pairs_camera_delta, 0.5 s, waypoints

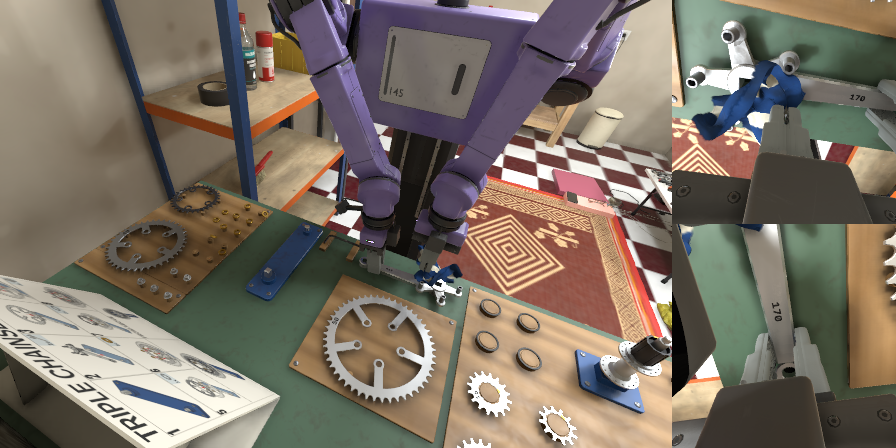R 93 92 725, 5 79 61, -39 58 -72, 21. L 201 87 689, -8 75 65, -90 -33 27, 3. Base. Camera 546, 8 -75 -65

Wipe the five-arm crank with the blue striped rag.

R: position x=+0 y=+0 z=+0 rotation rx=+0.1 ry=+0.0 rz=+0.0 grip=-21 | L: position x=+6 y=-7 z=+11 rotation rx=+0.0 ry=+0.1 rz=+0.0 grip=+2 | base forward=+0 left=+0 turn_left=+0.0
